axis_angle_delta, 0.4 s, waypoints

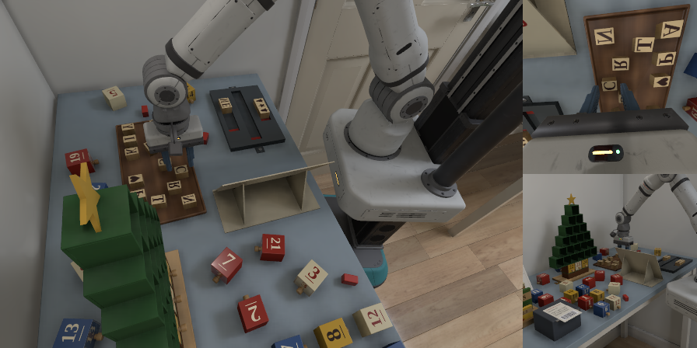R 577 127 54, 0 0 -100, 95 31 0, 39. Base. Camera 463 564 601, -11 -60 -79, -99 4 11

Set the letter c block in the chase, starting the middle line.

position: 0.1 -0.2 -0.6; rotation: 0.69 -0.73 -0.04 0.2
